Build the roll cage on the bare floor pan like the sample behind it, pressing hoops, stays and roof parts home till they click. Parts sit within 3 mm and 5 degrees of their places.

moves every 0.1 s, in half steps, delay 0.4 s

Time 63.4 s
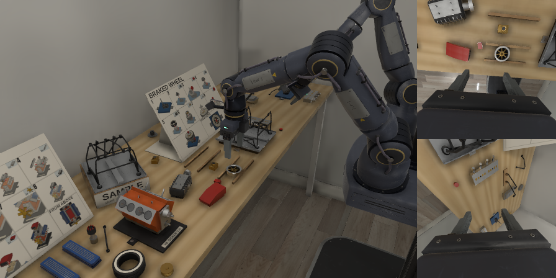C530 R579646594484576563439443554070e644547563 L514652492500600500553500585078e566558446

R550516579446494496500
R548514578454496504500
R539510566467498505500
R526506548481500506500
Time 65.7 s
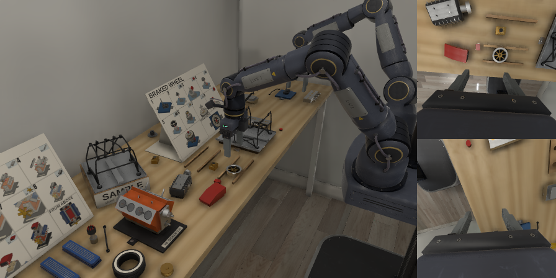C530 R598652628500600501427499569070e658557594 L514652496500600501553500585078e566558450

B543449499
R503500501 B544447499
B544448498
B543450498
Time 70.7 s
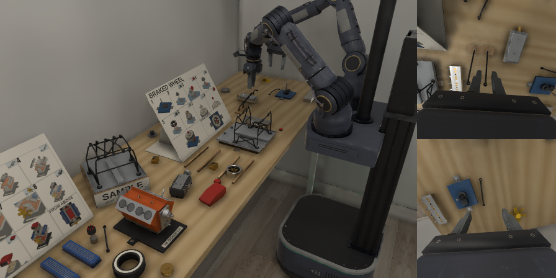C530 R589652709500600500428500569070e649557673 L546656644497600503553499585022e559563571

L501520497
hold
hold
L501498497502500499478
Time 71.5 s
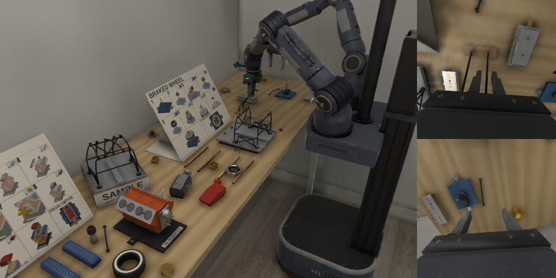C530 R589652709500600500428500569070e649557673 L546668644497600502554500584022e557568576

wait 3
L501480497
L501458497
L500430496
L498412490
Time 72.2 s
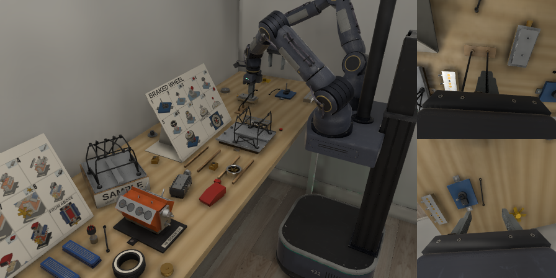C530 R589652709500600500428500569070e649557673 L546668644497600502554500584003e557568576

L494400474
L486406456
L480420430
L474440411497498499500
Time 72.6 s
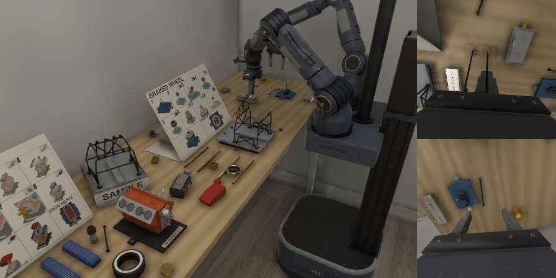C530 R589652709500600500428500569070e649557673 L546660643497600503554500584003e559564573

L470464398e504474416
L469482394
L466492388499500498500
L467498390498498496500
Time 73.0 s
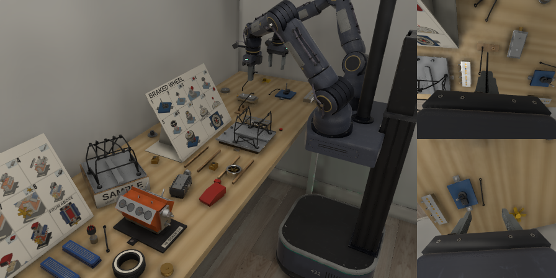C530 R589653709500600500428500569070e649557673 L544641635497600503554499584003e562556561

L468504392
L468512392
L469528396
L473546405499500498500
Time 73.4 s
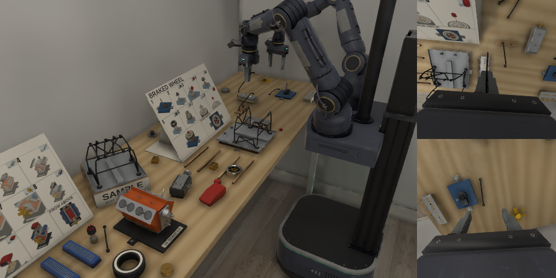C530 R589652709500600500428500569070e649557673 L537635613497600502553500585003e565550543

L480568432
L488584455497498499500
L495574478
L499552492
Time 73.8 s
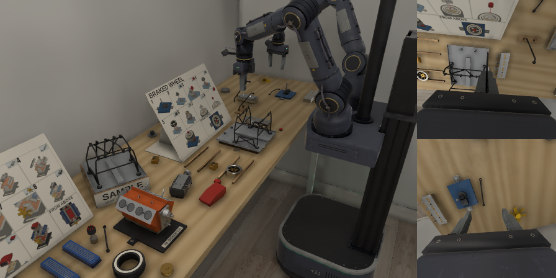C530 R589652708500600500428500569070e649557673 L530639591499600502552499585003e569548529

L502530499
L502516499
L502504499
hold
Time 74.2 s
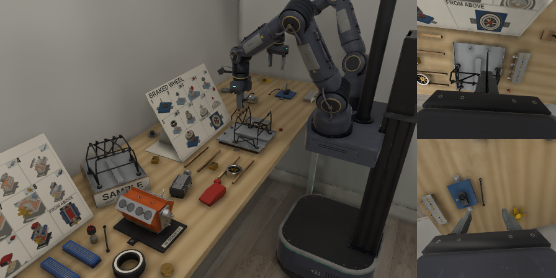C530 R589652709500600500428500569070e649557673 L527654580500600500551500586003e565550529

hold
hold
hold
L502500499
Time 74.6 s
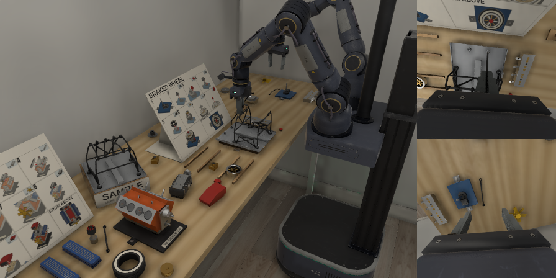C530 R589652708500600500428500569070e649557673 L527659580500600500551500586003e563551530

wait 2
L500498500
hold
L502500499
L503502501500502500500
L503506501
L501510502502502499500
L502514499
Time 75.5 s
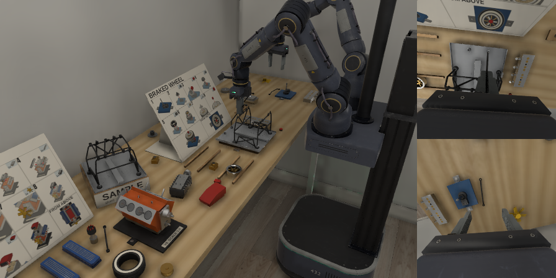C530 R589652709500600500428500569070e649557673 L527659581500600500551500586003e563551530

L501516497500500500500
L501518497
L500516500
L502512499
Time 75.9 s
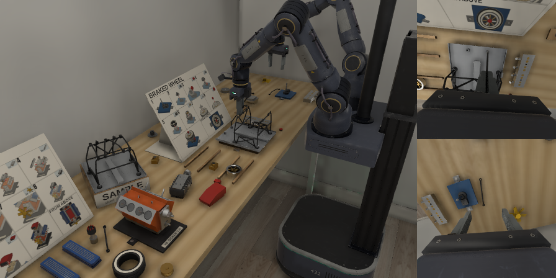C530 R589652709500600500428500569070e649557673 L527660581500600501552499585003e562552531

L502516499
L500518500
hold
hold
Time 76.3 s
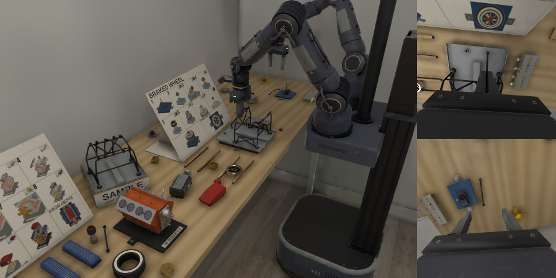C530 R589652708500600500428500569070e649557673 L527663581500600501552499585003e561553532

L500506500
L502496499
L502494499
hold
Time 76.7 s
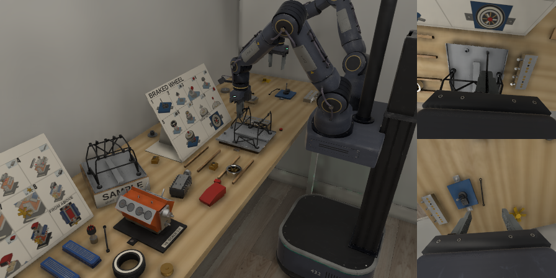C530 R589652708500600500428500569070e649557673 L527663581500600501552500585003e560553532

L502494499501500502500
hold
hold
L502496499
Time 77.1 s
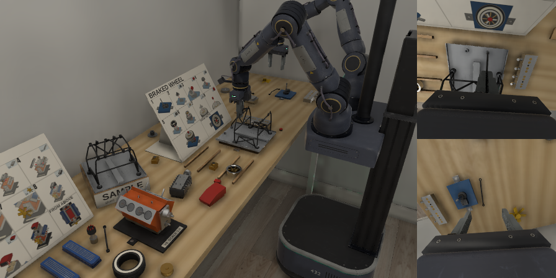C530 R589653709500600500428500569070e649557673 L527663581500600500552499585003e561553532

L500498500500500500517
hold
hold
hold
hold
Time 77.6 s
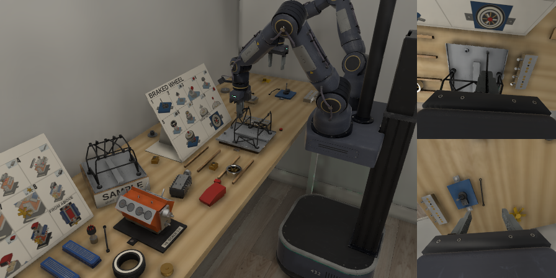C530 R589652708500600500428500569070e649557673 L527663581500600501552499585003e561553532

hold
hold
hold
hold
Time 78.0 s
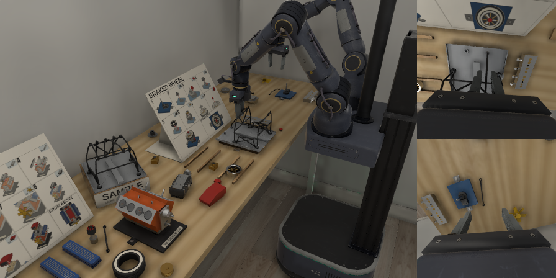C530 R589652709500600500428500569070e649557673 L527663581500600501552499585020e561553532

R499524487500500500460 L502484499
R496550476500498500460 L502464499
R495570467500498500460 L504438505
R495574467500498500460 L507424517
R498562479500500500464 L514434548
R501542491500500500500 L521454580503500501500
R502522499 L526472598e481510543
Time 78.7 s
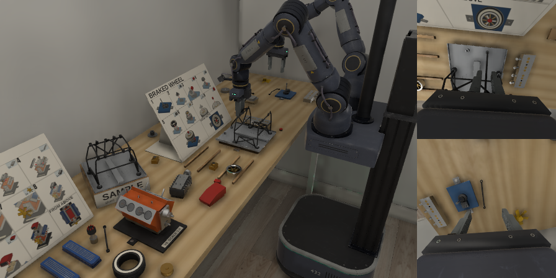C530 R588658706500600500428500569065e647558674 L527660581500600501552499585020e562552531

R502512499 L528480603
L527486601503498501500
L528488603503498503500
L528492603
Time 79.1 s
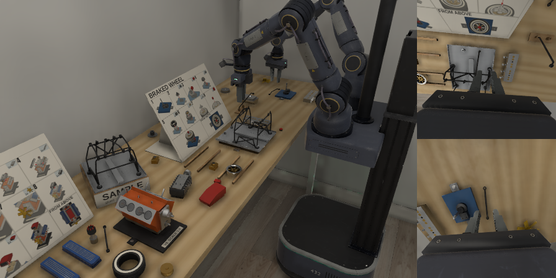C530 R587671702500600500427500569030e642562677 L529647591500600501552499585020e566549532

L528498603503500503500
L526514593
L521530576
L511538543
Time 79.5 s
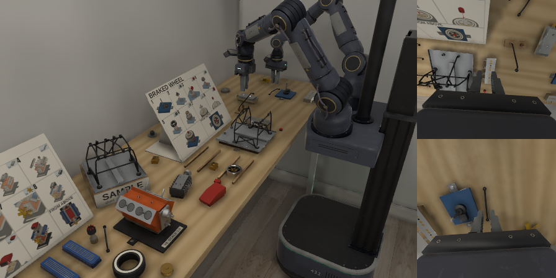C530 R587672702500600500427500569014e642563677 L535643613499600502552499586020e562552545

L504536514
L501526497
L500514496
L501506497
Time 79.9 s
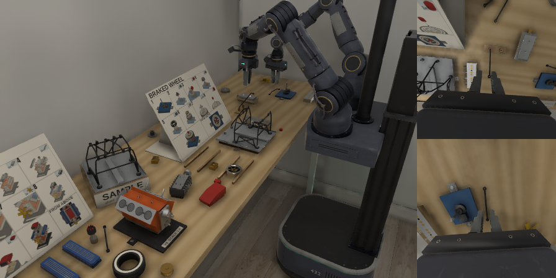C530 R587672702500600500427500568014e642563677 L540647634498600503552498586020e559559563

hold
hold
hold
R501530497 L500524496501502502500
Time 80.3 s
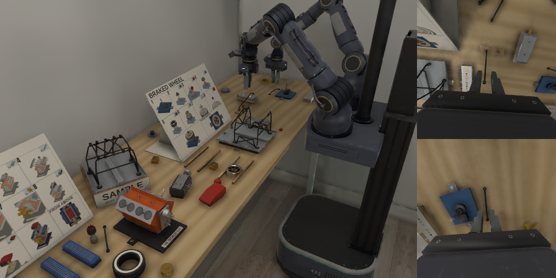C530 R587672702500600500427500568014e642562677 L540652635498600504552498586020e559560564

R501560497 L502550495499504503500
R501564497 L502558495496504502500
R502544499 L501546497e484522518
R503522497 L501538497
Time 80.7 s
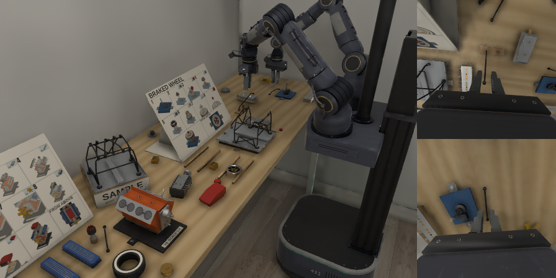C530 R587673702500600500427500568014e642563677 L540653635497600504552498586020e559560564

R501506497 L501532497
L501518497
L501506497
hold
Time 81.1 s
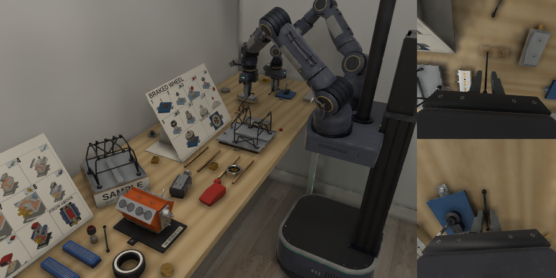C530 R588685702500600500427500569014e637568681 L540664634497600502554500584020e556563567

R501498497500500500486 L501498497500500500480
hold
hold
hold
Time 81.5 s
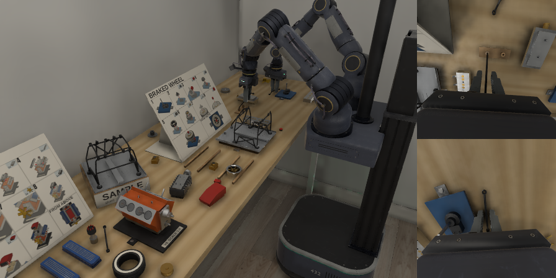C530 R587685702500600500427500569014e637569681 L540668634496600502554500584020e555565569

hold
hold
hold
hold
R499482498 L501482497
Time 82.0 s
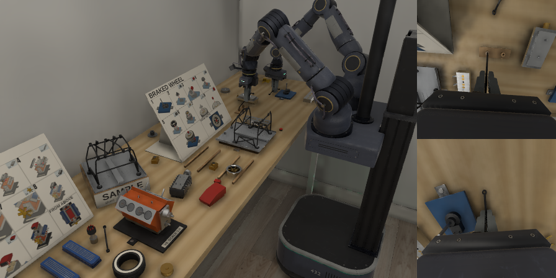C530 R588685702500600500427500569003e637569681 L540668634496600502554500584004e555565569

R499462498 L501460497
R501436497 L501428497
R504416500 L501406497
R510402504 L501394497
R518398512 L502394499
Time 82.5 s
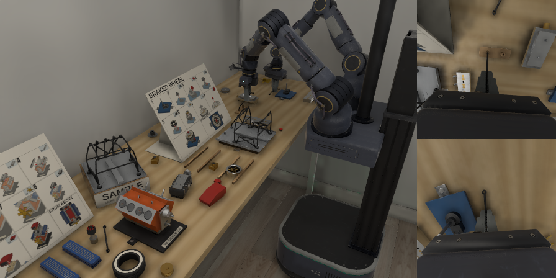C530 R587684702500600500427500569003e637568681 L540667634497600502554500584003e555565568

R533410523 L501414497
R547424535 L501436497
R547454535 L502468499
R540478529
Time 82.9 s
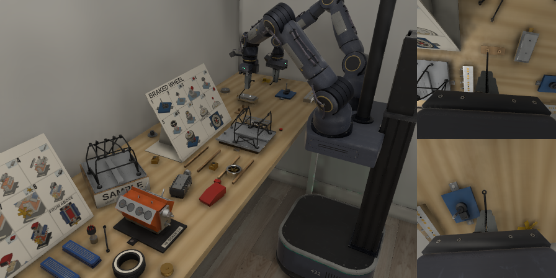C530 R588668702500600500427500568003e644560676 L541648634496600503554500584003e560558562

R522492517
hold
R501498497
hold
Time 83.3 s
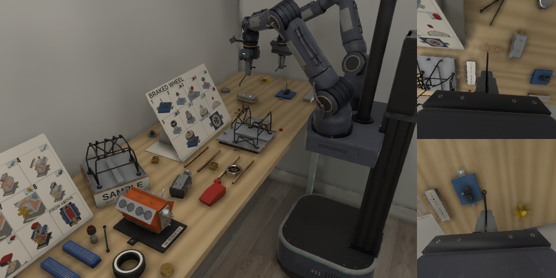C530 R597652709500600500427500568003e654555671 L541635634496600502554500584003e563555560

hold
hold
B500502500
B500510500
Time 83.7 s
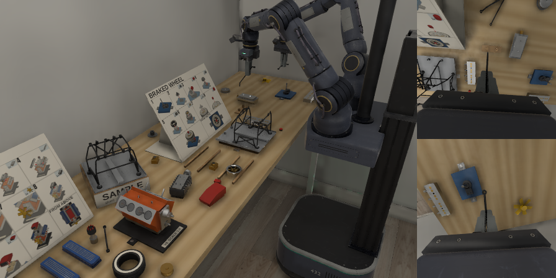C530 R599651711500600500427500569003e655554671 L541635634496600502554500584003e563555560

B500520501
B499531501
B498541502
B498550502
B499556502
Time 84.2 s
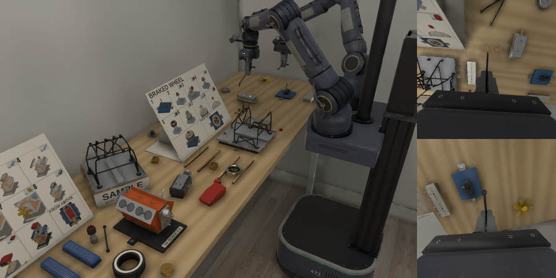C530 R599652710500600500427500569003e655554670 L540635634496600502554500584003e562555558

B499561502
R502500499 B498566503
B498569503
B498569503
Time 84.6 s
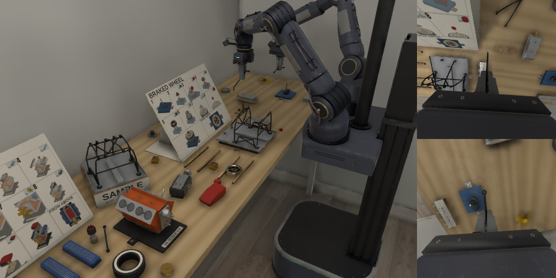C530 R589651695500600500427500568003e646554656 L531635618496600502553500585003e553555543

B498568503
B498565503
B498559502
B498554502
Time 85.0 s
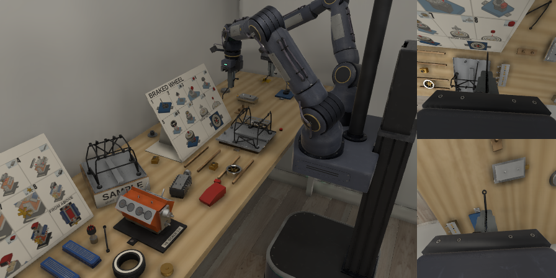C530 R574652671500600500426500568003e631554633 L516635594496600502553500585003e539555520

B499544502
B499535502
B499525501
B500514500
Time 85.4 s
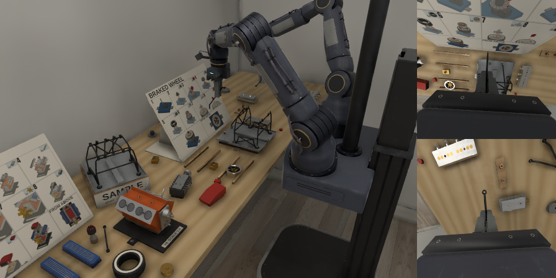C530 R559652647500600500426500567003e616554609 L502635569496600502552500585003e525555495

hold
hold
hold
hold
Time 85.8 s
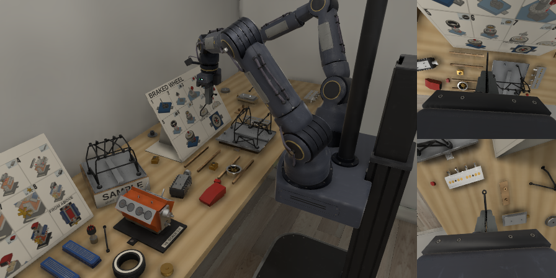C530 R550651633500600500425500567003e608554596 L493635555497600503551500586003e518555482

hold
hold
hold
R501498497500518500500 L526500511
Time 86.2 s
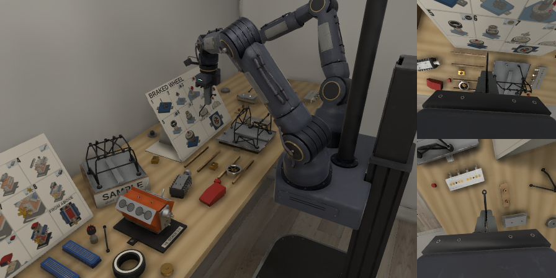C530 R550652633500600500426500567003e607554594 L493635555496600502552500586003e517555481

R501498497500536500500 L554502525499500498500
R502498499500554500500 L576510537499502498500
R502498499500564500500 L585520543498502496500
R501498497500572500500 L584538541498502496500
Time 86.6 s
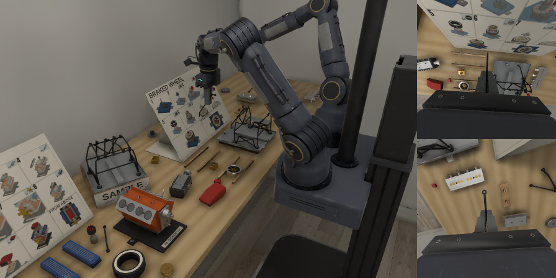C530 R550652633500600500426500568003e607554594 L493635555496600502551500586003e517555481

R498498496500576500500 L574554536498502496500
R499498498502576499500 L551572524
R499498498500574500500 L529578512499502498500
R501498497500574500500 L514564503
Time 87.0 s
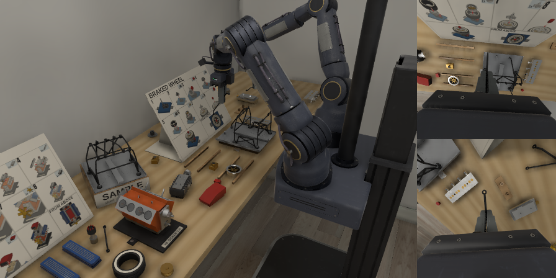C530 R550652633500600500460500591003e606554593 L509638563498600501552500585003e520555487

R501498497500570500500 L504544500
R500498496500560500500 L499524498
R501498497500546500500 L500514496
R501498497500526500500
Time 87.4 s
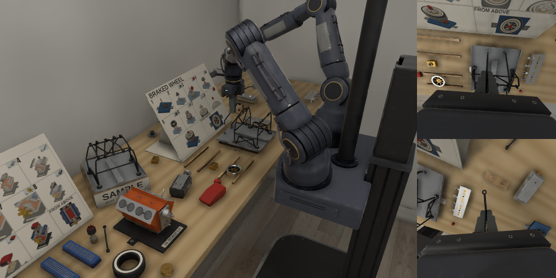C530 R550652633500600500514500599003e604553592 L519653568500600499554501584003e521559497

L501500497
hold
hold
R501498497
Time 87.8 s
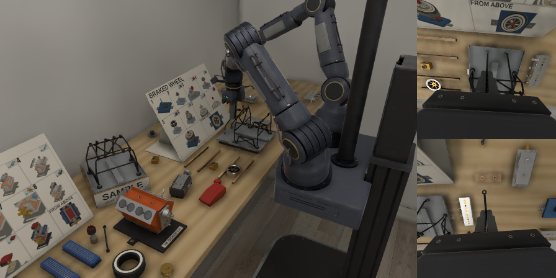C530 R550652633500600500551500586003e602552590 L519659568500600500554500584003e520562499

hold
hold
L500498496
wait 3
L501502497
L501506497
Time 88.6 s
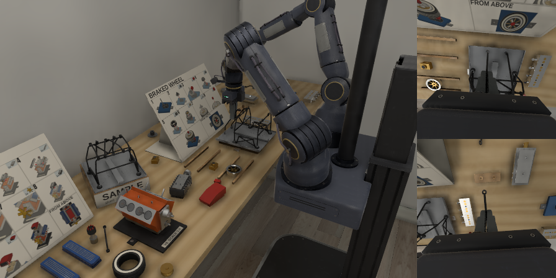C530 R550652633500600500552500585003e602552590 L519659568500600500554500584003e520562499

L501512497
L501516497
L501516497
L499516498
L499514498
L501514497
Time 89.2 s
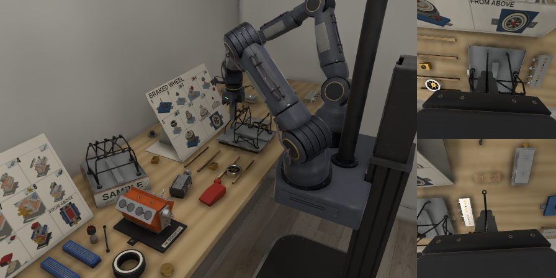C530 R550652633500600500552500585003e602552590 L519660568500600500554500584003e520562500

L500516496
L500518496
L500518496
hold
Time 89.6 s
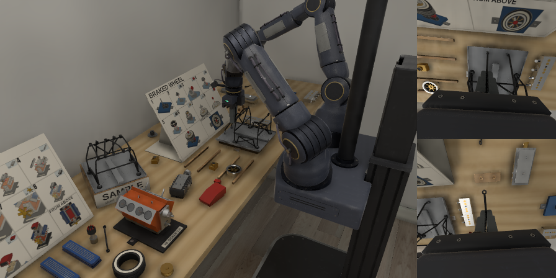C530 R550651633500600500552500585003e602552590 L519663568499600500554500584003e520563501

hold
L500506496
L500496496500500500500e493502494
L500494496
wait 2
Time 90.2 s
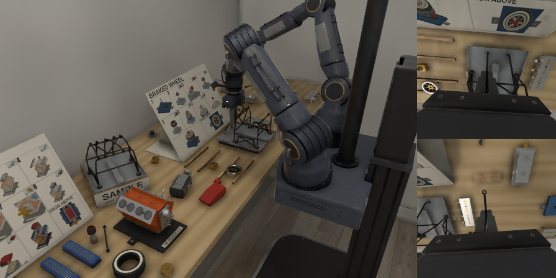C530 R550652633500600500552500585003e602552590 L519663568500600500553500585003e520563501

hold
hold
L501496497
L501498497500500500517
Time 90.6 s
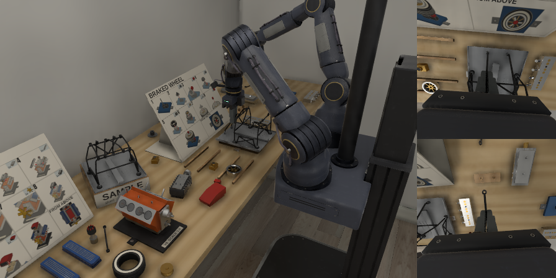C530 R550652633500600500552500585003e602552590 L519663568500600500554500584003e519564501

hold
hold
hold
hold
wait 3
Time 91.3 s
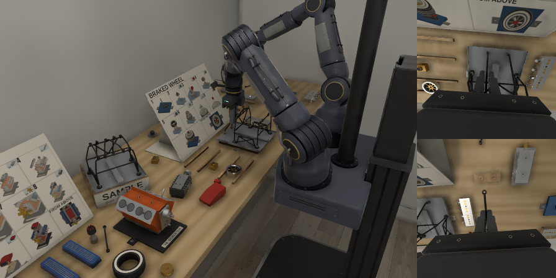C530 R550652633500600500552500585003e602552590 L519663568500600500554500584016e519564501

R500492470 L500482496
R499484440 L498462496
R497476415502502499500 L492436490
R494476403 L482424482
R494476396 L453444461
R495476396 L428478441
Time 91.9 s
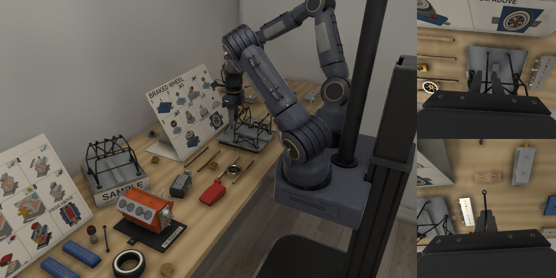C530 R550651631500600500552500585003e603552589 L519662568500600500554500584020e519563500

R495476396 L412500430
R495476396 L410506429
R495478396 L411512427
R496484398 L417512431
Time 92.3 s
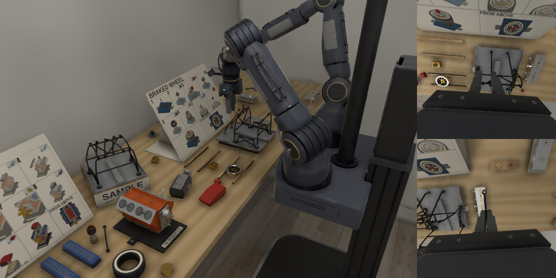C530 R549647612500600501553499585003e608546581 L514649564500600500554500584020e519558492

R496504408 L435510447
R499524425 L453506461
R500534454 L474502480
R500532485498502501500 L492500492
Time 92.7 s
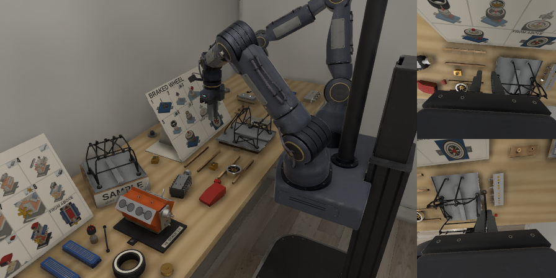C530 R547642590500600501553499585003e614543575 L495650549500600500554500584020e514557481

R501524497
R502514499
R502506499
hold
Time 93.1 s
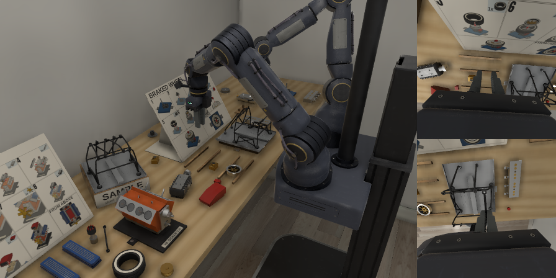C530 R547645575500600501553499585003e612543574 L484652541500600500554500584020e511558476

hold
hold
hold
hold
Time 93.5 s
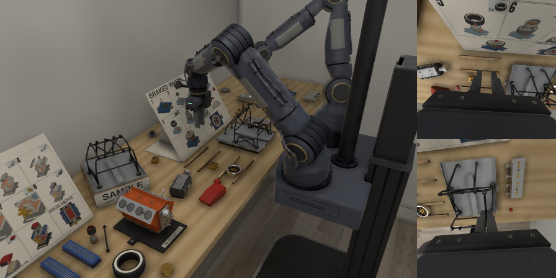C530 R547649574500600500554500584003e609543574 L484652541500600500554500584020e511558476

hold
L503498501
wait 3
R502502499
R502506499
R502512499
R502514499
R502514499
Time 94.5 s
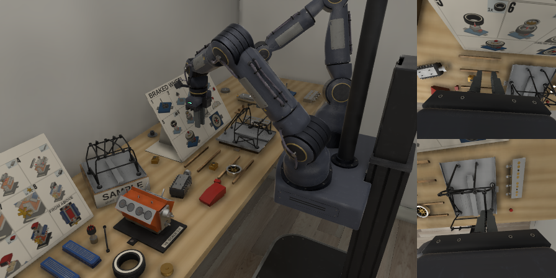C530 R546649575500600500554500584003e609543574 L484652541500600500554500584020e511558476

R500514500
R500516500
R500518500
hold
